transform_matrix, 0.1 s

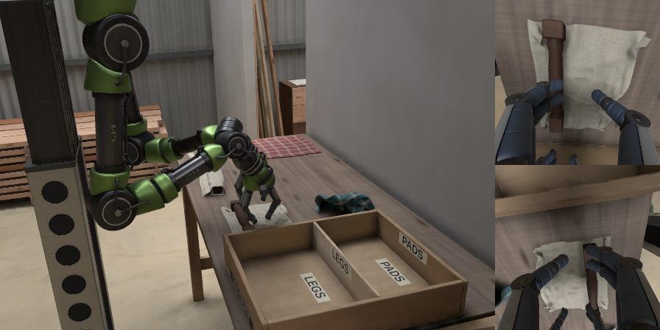R 415 -147 88, 1 1 -100, -100 5 -1, 26, tips 0 -22 145, 12 21 147, -12 21 146. L 438 2 77, -1 1 -100, 100 -4 -1, 41, tips 0 30 145, 12 -29 147, -12 -29 147. Base. Camera 96 -1283 685, 23 91 -35, 96 -26 -4
right matrix: -0.047 -0.999 0.012 0.415 -0.999 0.048 0.011 -0.147 -0.012 -0.011 -1.000 0.088; gripper: 0.026; thumb: 0.000 -0.022 0.145; index: 0.012 0.021 0.147; middle: -0.012 0.021 0.146
left matrix: 0.039 0.999 -0.007 0.438 0.999 -0.039 0.007 0.002 0.007 -0.008 -1.000 0.077; gripper: 0.041; thumb: 0.000 0.030 0.145; index: 0.012 -0.029 0.147; middle: -0.012 -0.029 0.147
base: 0.000 0.000 0.000

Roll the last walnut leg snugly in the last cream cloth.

right matrix: -0.039 -0.999 0.008 0.385 -0.999 0.039 0.029 -0.150 -0.029 -0.007 -1.000 0.088; thumb: 0.000 -0.022 0.146
left matrix: 0.039 0.999 -0.010 0.410 0.999 -0.039 0.007 -0.011 0.006 -0.011 -1.000 0.075
